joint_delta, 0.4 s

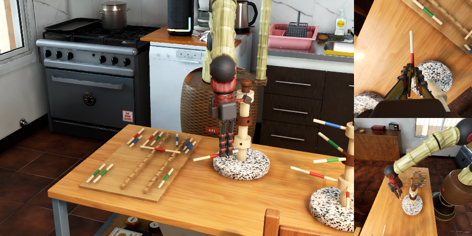R joints -9 35 23 64 4 58 65, 736 126 123, -2 6 -100, -85 -52 -1, 8. Torso joints 177. Base. Camera 2093 287 795, -90 -21 -38, -23 97 0

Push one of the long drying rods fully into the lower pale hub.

R426495490498525507703492 B500500500
